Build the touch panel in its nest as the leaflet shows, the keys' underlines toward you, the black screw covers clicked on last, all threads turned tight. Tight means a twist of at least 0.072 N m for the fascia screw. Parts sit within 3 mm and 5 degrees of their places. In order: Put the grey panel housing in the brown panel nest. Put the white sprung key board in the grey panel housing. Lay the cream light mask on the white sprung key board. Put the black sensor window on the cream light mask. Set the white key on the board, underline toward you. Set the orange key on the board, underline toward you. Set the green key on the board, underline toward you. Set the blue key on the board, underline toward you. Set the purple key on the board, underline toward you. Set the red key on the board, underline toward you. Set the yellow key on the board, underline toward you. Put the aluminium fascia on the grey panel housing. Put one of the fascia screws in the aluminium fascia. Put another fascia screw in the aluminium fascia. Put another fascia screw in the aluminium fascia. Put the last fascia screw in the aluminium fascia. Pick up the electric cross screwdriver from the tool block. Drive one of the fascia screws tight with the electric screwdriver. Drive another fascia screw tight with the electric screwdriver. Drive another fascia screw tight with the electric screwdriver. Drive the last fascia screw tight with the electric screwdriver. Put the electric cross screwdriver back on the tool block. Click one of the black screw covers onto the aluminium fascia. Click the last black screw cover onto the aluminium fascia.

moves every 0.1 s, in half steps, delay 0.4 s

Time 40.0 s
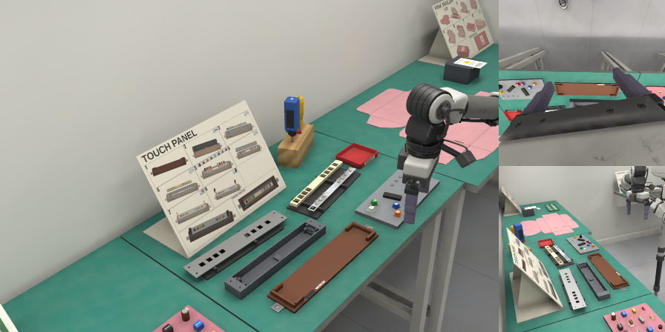C531 R580667475500600500451500413110e656643510

hold
R500496500
R500486500e500486500
R500474500e500472500
R500462500e500462500
R500452500e498458499
R500452500e498456499
R500456500e498456499
R500458500e500458500
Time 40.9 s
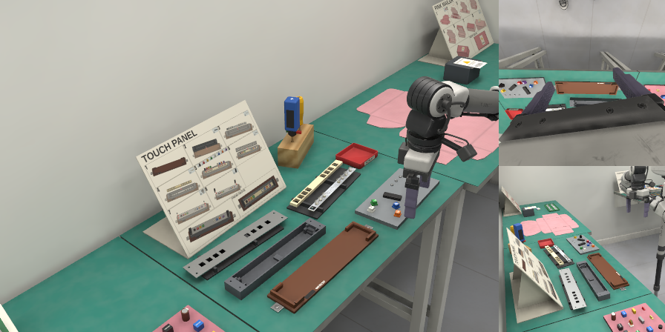C531 R580661475500600500451500413110e656637510

R500458500e500460500
R500462500e500462500
R500464500e500462500
R500462500e500462500
R500462500e500462500
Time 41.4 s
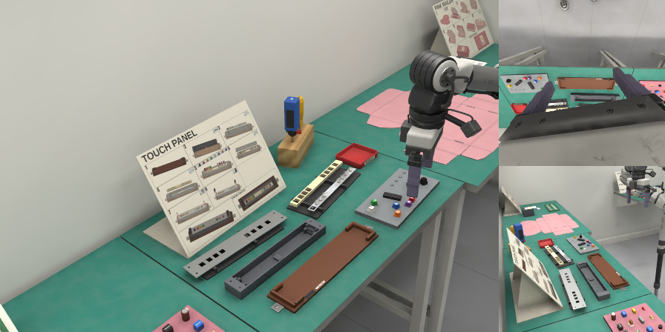C531 R580649475500600500451500413110e655625509

R500464500e500462500
R500462500e500460500
R500460500e500460500
R500462500e500462500
R500470500e502466501
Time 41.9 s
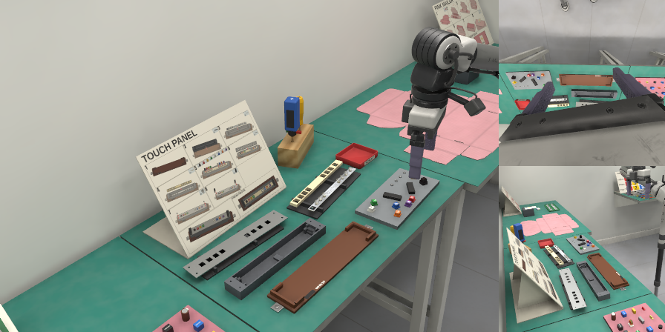C531 R580638475500600500451500413110e656615509

R500484500e502476501
hold
hold
hold
hold
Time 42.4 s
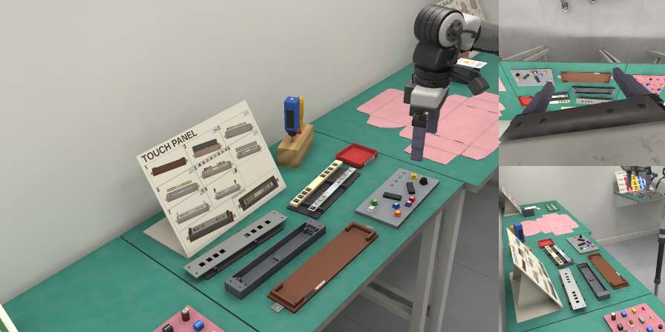C531 R580630475500600500451500413110e656606510

hold
E509501
E533502
E565504
E591506
E601507
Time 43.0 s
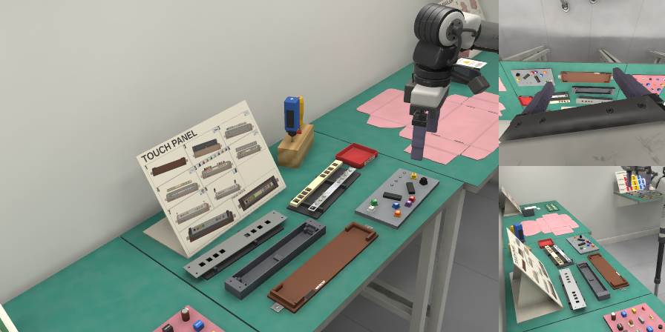C531 R580630475500600500451500413110e656606510

E589506
E559504
hold
hold
hold
